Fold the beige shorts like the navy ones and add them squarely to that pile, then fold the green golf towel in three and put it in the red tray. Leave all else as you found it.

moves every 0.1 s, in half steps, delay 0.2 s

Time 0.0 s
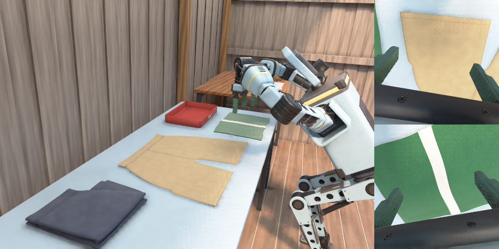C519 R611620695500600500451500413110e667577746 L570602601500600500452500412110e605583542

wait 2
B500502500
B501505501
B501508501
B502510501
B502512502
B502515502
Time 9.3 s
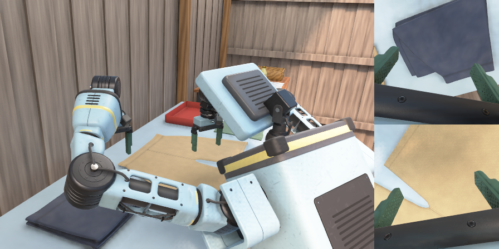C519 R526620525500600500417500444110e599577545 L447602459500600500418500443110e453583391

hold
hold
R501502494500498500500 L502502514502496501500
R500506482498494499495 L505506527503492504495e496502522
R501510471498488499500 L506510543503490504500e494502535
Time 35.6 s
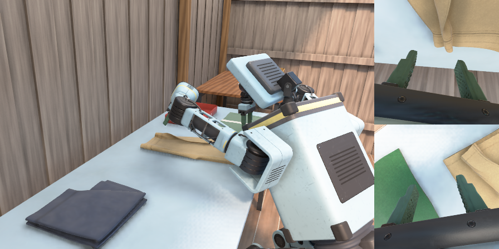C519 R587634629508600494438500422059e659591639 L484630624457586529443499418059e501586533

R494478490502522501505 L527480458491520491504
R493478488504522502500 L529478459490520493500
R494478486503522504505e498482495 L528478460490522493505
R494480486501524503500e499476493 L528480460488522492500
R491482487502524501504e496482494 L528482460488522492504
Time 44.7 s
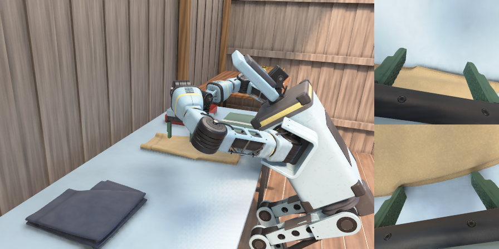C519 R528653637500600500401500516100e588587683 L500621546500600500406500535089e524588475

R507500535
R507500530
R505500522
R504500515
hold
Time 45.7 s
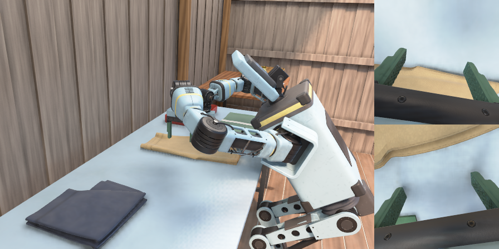C519 R531653647500600500401500516100e594587689 L500621547500600500406500535089e523588476

R503482495500502500500 L519520534500502500500
R503478490500504500500 L522526542e490502524
R502478487500506500495 L523530545500502500497e490498529
R503482486500506500500 L524530547
R504486482500506500496 L524532547
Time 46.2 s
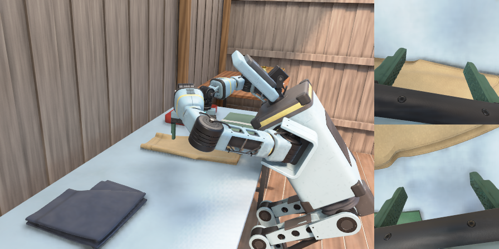C519 R531648646500600500402500518092e595586688 L505627555500600500407500536089e521588480

R504492478500506500500 L522534546
R505496471500508500495 L523536545502500501496
R504498460500512500500 L524536547
R502500450500514500497e478488476 L524538547
R502500445500514500500e477486473 L521540544
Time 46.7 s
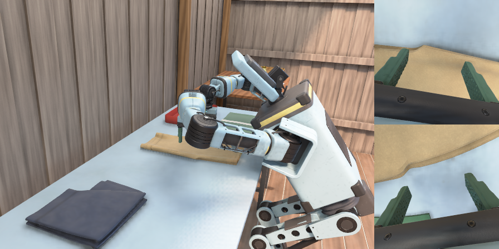C519 R532646640500600500403500525083e593583686 L512636568500600500407500537082e518590490

R502502450500512500500e479488474 L516542535
R502512463500510500500 L512542526
R502522479500506500500 L505540516e497512516
R501526489 L503534508
R501526494498502499500 L503524504
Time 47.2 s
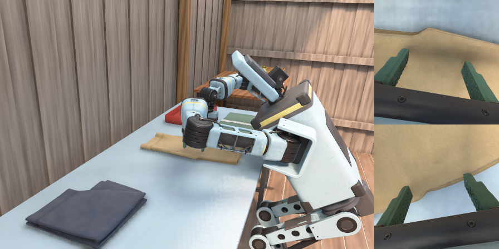C519 R533647627500600501407500536080e588581680 L516647578500600500407500537082e516595500

R501522498 L502516501
R500514500 L500512500
R500510500 L500510500
R500510500 L500510500500500500497
R500510500 L500508500
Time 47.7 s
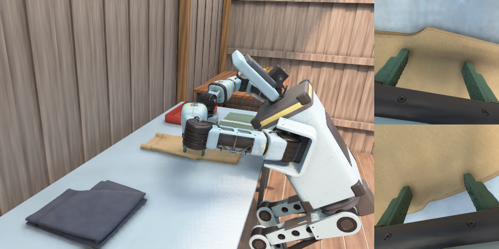C519 R533653626500600500407500537080e586584680 L517653578500600500407500537082e515598501

R500510500 L500508500
hold
L500506500
R500506500
hold
R500504500500500500500
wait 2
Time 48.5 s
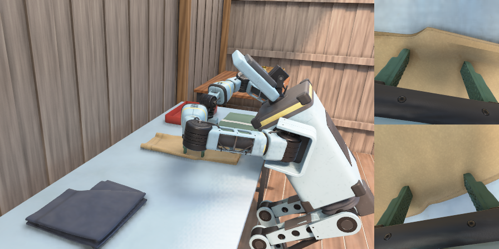C519 R533654626500600500407500537080e585584680 L517654578500600500407500537079e515598501

R500504500500500500490 L500506500498500499490
R500504500500500500490 L500506500498500499490
L500506500500500500490
R499506502500500500503 L498506499500500500504
hold
hold
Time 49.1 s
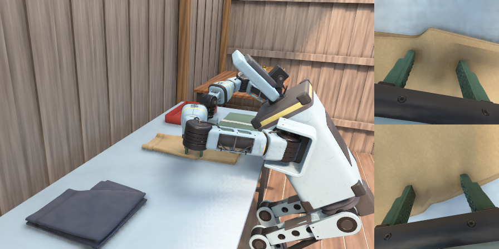C519 R533654626500600500407500537070e586584680 L517654579500600500407500537064e515598501

R500504500500500500490 L500506500500500500490
R500504500500500500490 L500506500500500500490
L500506500498500499496
R499506502500500500503 L498506499498500499503
hold
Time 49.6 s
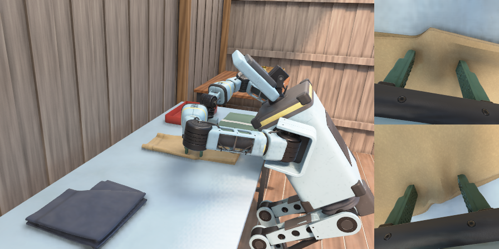C519 R533654626500600500407500537063e586584680 L517654579499600500407499537063e515598501

hold
R499504502501500498490 L501506498501500498490
R499504502501500498490 L501506498501500498490
R499506502500500500496
R499506502500500500503
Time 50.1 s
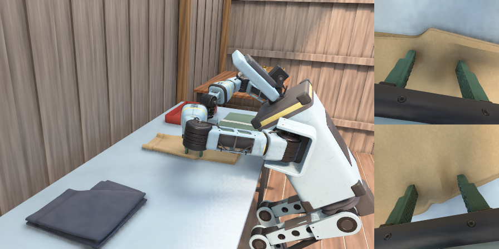C519 R533654626500600500407500537057e586584680 L517654578500600500407500537057e515598501

R500504500500500500492 L500506500498500499494
R500504500500500500490
R499506502500500500490
R499506502500500500503 L498506499500500500500
R499504502500500500494 L498506499500500500492
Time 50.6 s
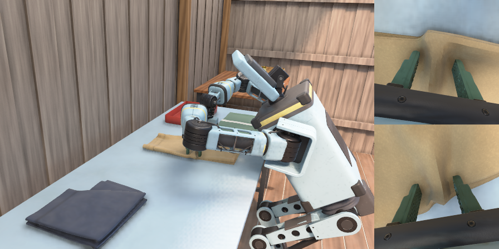C519 R533654626500600499407500537050e586585680 L517654578500600500407500537051e515598501

R499504502501500498490
hold
R500506500502500501503
R502506501502500501494 L500506500500500500493
hold
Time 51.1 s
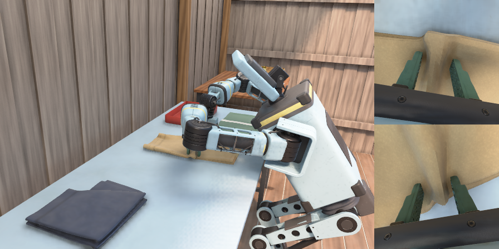C519 R533654626500600500407500537043e585585680 L516654578500600500407500537043e515598501

R499504502
hold
hold
R499506502500500500492 L500506500498500499492
hold
hold
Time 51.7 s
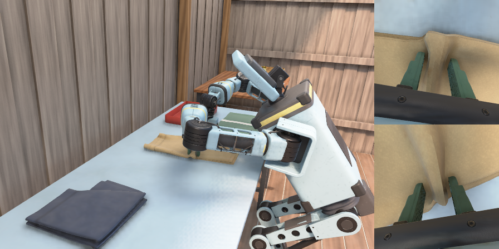C519 R533654626500600500407500537037e585584680 L516654579500600500407500537037e515598501

hold
R499504502500500500493 L500506500500500500493
hold
hold
R499506502501500498493 L500506500501500498493
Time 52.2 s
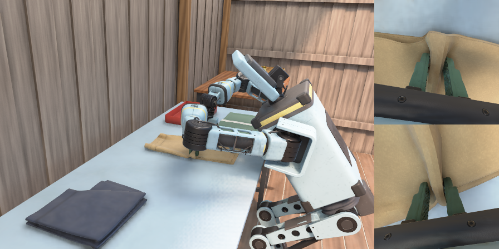C519 R533654626500600500407500537023e586584680 L516654579500600500407500537023e515598501

hold
R499504502500500500500
hold
R499506502500500500492 L501506498498500499492
R499506502500500500492 L501506498498500499492
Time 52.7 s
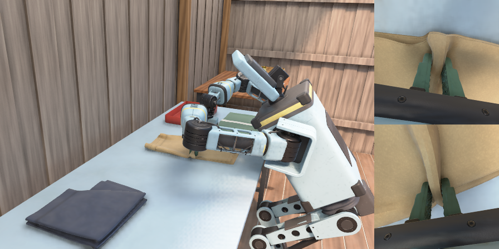C519 R533654626500600500407500537016e586585680 L516654579500600500407500537017e515598501

R502504501500500500495 L501506498500502500494
R502504501501500498495 L501506498500502500494
L501506498498500499494
hold
R500506500500500500500
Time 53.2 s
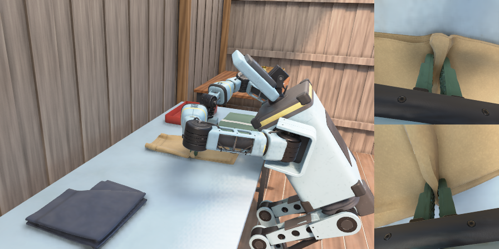C519 R533654626500600500407500537008e585585680 L516654579500600500407500537011e515598501

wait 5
R501500503 L501500498
R501494503 L501494498
R500486500 L500486500
R500478500 L500478500
R500472500 L500472500
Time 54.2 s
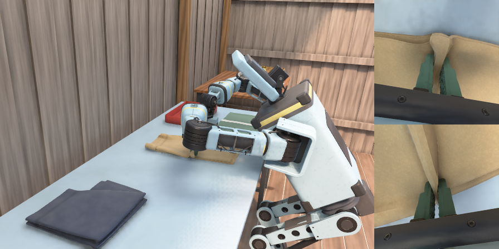C519 R533654626500600500407500537007e586584680 L516654578500600500407500537011e515598501

R500468500 L500468500
R499466502 L500468500e504478497
R500468500 L500468500
R500468500 L500468500
R500468500e507478495 L500468500
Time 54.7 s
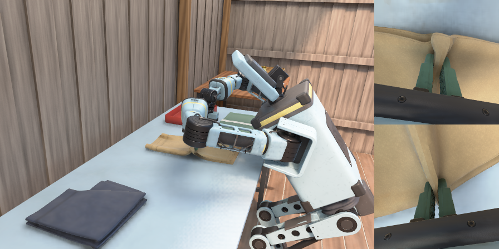C519 R533645626500600500407500537007e587580680 L516645578500600500407500537011e516593501

R500470500 L498470499
R500476500 L500474500
R500480500 L500480500
R500488500 L500488500
R500494500
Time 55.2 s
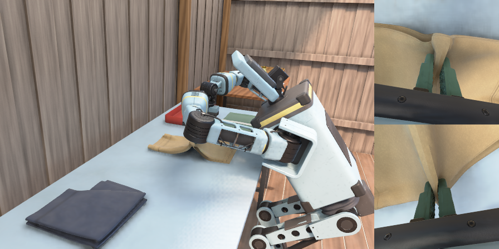C519 R533637626500600500407500537007e589576679 L517637579500600500407500537011e517590502

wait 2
R499500502
L500498500
R500494500e498506504 L500492500
R500482500e497506505 L501482498e498508499
R500470500e497500505 L501472498e497512501
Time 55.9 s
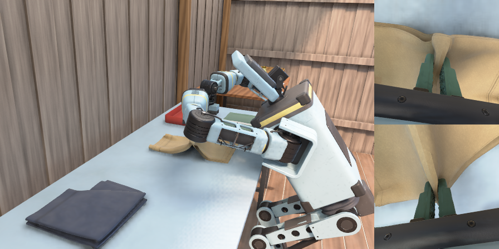C519 R533636626500600500407500537007e589576679 L516636579500600500407500537011e517590502

R501462498502500501500e499490502 L498464499e501498503
R501456498e500486500 L500454500e502488505
R500454500e500486500 L503454499e504488506
R500454500e503478499 L500454500e505482504
R500464500e503478499 L499464502e503480504
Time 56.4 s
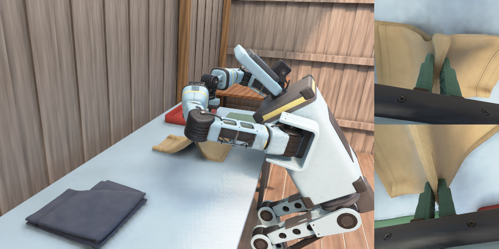C519 R533627626500600500407499537007e588575679 L517627578500600500407500537011e517589503

R500472500e502482501 L500474500e504482502
R500464500e503476499 L500466500501500503500e504476502
R500464500e503474499 L500462500e504476502
R500464500e503474499 L501462498500500500500e505476504
R500458500499500502500e503470499 L500458500e505470504
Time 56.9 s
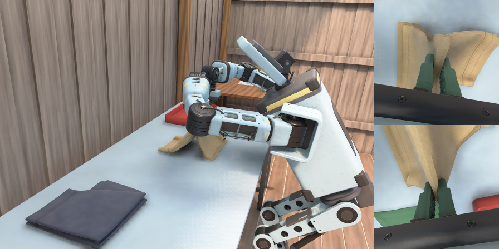C519 R533616626500600500407499537007e588569679 L516617579499600500407499537011e518583504

R500456500e504468497 L500458500e506468505
R502458501e502470496 L500458500e505470504
R500464500e500474496 L500464500e505474504
R500464500e500472496 L500464500e505472503
R500456500e503466495 L498456499e506468505
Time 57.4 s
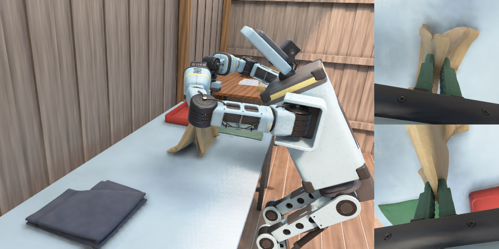C519 R533604626499600500407499537007e589560678 L517604578499600500407499537011e519574505

R500458500e503468495 L501456498e507468504
R500458500e503468495 L501458498e507468504
R500456500e503466495 L500458500e509466504
R500456500e504466493 L500458500e508466506
R500464500e504472493 L500464500e508474506
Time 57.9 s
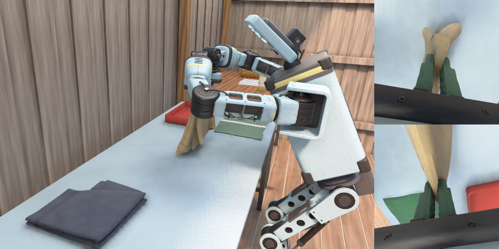C519 R533593626499600500407499537007e590550676 L516593578499600500407499537011e521565506

R500476500e503478495 L500476500e509482504
R500488500e503488495 L500486500498500499500e509490504
R500498500501500498500e499502497 L500498500e505504507
R500502500 L500504500
R499500502500500500500
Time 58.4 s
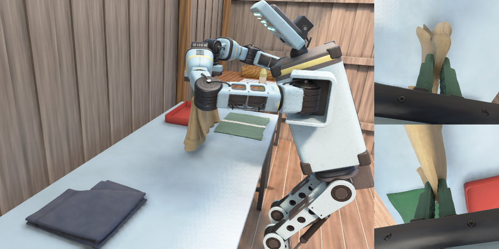C519 R533586626499600500407499537007e590546675 L516586578500600500407500537011e523562508

hold
hold
hold
R500498500
hold
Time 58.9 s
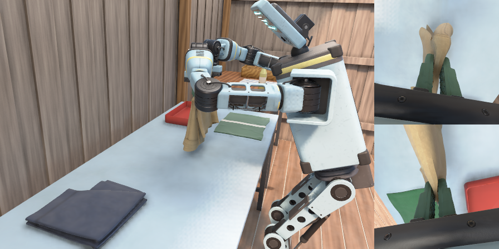C519 R533586626500600500407500537007e590547675 L516586578500600500407500537011e523562508

hold
hold
hold
hold
hold
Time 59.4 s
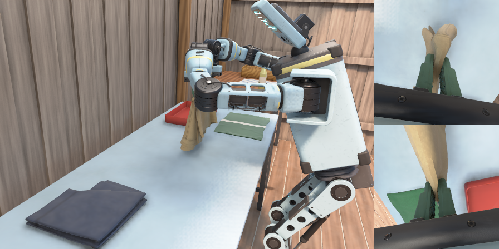C519 R533586626500600500407500537007e590547675 L516586578500600500407500537011e523562508

hold
hold
hold
hold
hold
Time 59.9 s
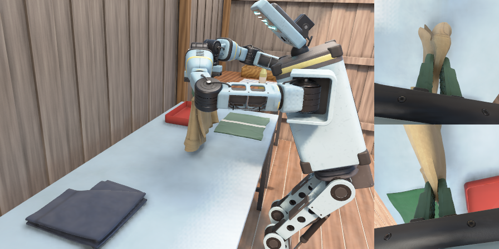C519 R533586626500600500407500537007e590547675 L516586578500600500407500537011e523562508

hold
hold
hold
hold
hold
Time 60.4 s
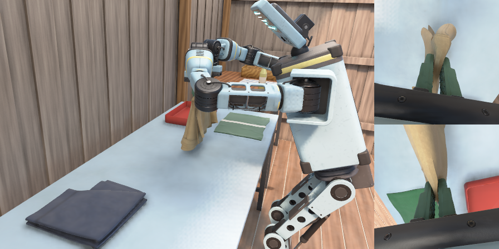C519 R533586626500600500407500537007e590547675 L516586578500600500407500537011e523562508

hold
hold
hold
hold
hold
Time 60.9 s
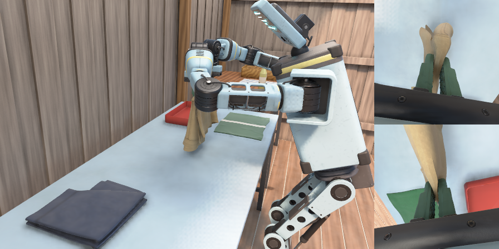C519 R533586626500600500407500537007e590547675 L516586578500600500407500537011e523562508

hold
hold
hold
hold
hold
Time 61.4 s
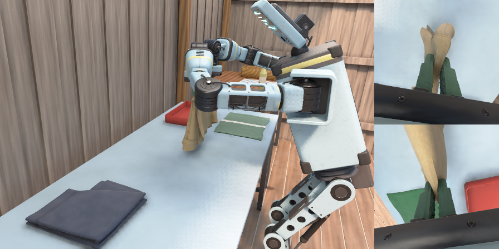C519 R533586626500600500407500537007e590547675 L516586578500600500407500537011e523562508

hold
R498496499 L495496502502502501500
R496494500501502503500 L489494504503504504500e499484493
R494492499504506506500 L483490503504506506500e500476491
R491488500505508509500 L478488505504508506500e501476494
